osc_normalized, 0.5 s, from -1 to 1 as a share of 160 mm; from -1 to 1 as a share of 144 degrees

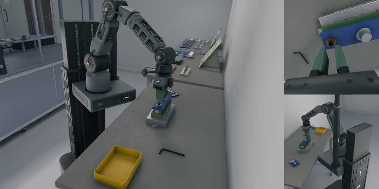R 486 108 145, 1 0 -100, -47 88 0, 19. Base. Camera 1076 -477 520, -71 57 -41, 60 79 6

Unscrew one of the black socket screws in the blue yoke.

[-0.019, -0.017, -0.165, 0.000, 0.000, -0.003, 1.00, 0.000, 0.000, 0.000]
